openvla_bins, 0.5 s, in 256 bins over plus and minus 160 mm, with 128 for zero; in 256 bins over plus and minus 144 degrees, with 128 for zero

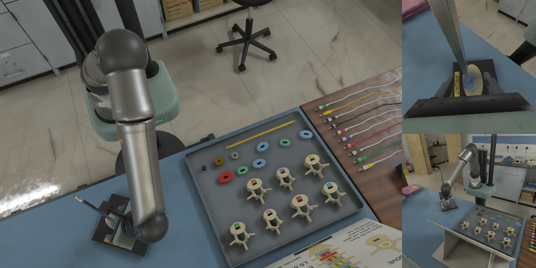R -237 249 812, -57 22 79, 28 -85 44, 70. Base. Camera 904, -7 -48 -87

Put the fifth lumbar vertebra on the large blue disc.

154 111 110 126 127 115 162 128 128 128
